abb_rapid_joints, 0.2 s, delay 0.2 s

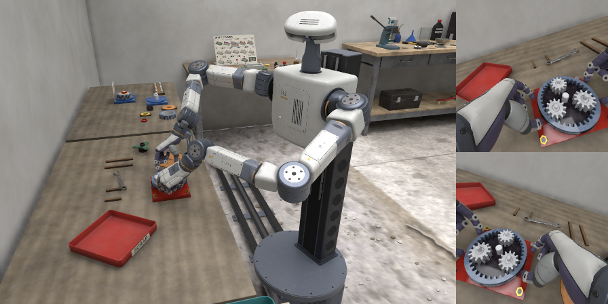R joints 97 65 -118 119 -140 50 -71, 546 -255 47, 13 35 -93, 91 -42 -3, 29, tips 15 16 124, 15 77 125, 6 44 75, -10 40 66, -21 39 59. L joints 64 13 -72 84 47 -61 62, 598 -109 47, -13 -35 -93, -97 25 4, 24, tips 15 -17 125, 21 -78 126, 5 -35 75, -9 -33 67, -20 -34 60. Torso joints 609. Base. Camera 1007 895 705, -49 -75 -44, -83 55 -1
T_ROB_R: MoveAbsJ [96.5,64.9,-117.5,118.7,-140.1,50.2,-70.9], vmax, fine, tool0;
T_ROB_R: g_MoveTo 28.7;
T_ROB_R: Set_thumb [15.3,16.4,124.3];
T_ROB_R: Set_index [15.3,76.7,125.2];
T_ROB_R: Set_middle [6.4,43.5,74.7];
T_ROB_R: Set_ring [-10.5,40.1,65.8];
T_ROB_R: Set_little [-21.3,39.1,59.1];
T_ROB_L: MoveAbsJ [64.4,12.7,-72.1,83.7,46.8,-61.0,61.7], vmax, fine, tool0;
T_ROB_L: g_MoveTo 24.0;
T_ROB_L: Set_thumb [15.3,-17.1,124.7];
T_ROB_L: Set_index [20.8,-77.5,125.5];
T_ROB_L: Set_middle [5.4,-34.7,75.3];
T_ROB_L: Set_ring [-9.3,-33.2,67.1];
T_ROB_L: Set_little [-19.9,-34.3,60.3];
Set_torso [609.0];
Set_base [0.0,0.0,0.0];

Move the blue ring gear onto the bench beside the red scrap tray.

T_ROB_R: g_MoveTo 25.8;
T_ROB_R: Set_thumb [15.0,16.8,124.4];
T_ROB_R: Set_index [20.2,77.9,125.2];
T_ROB_R: Set_middle [5.2,37.4,73.6];
T_ROB_R: Set_ring [-9.4,35.1,63.8];
T_ROB_R: Set_little [-19.3,36.1,58.2];
T_ROB_L: g_MoveTo 24.1;
T_ROB_L: Set_thumb [15.2,-16.6,124.7];
T_ROB_L: Set_index [20.0,-77.7,125.5];
T_ROB_L: Set_middle [5.4,-34.6,75.7];
T_ROB_L: Set_ring [-8.9,-33.2,66.6];
T_ROB_L: Set_little [-19.5,-34.1,60.4];
Set_base [0.0,0.1,0.0];
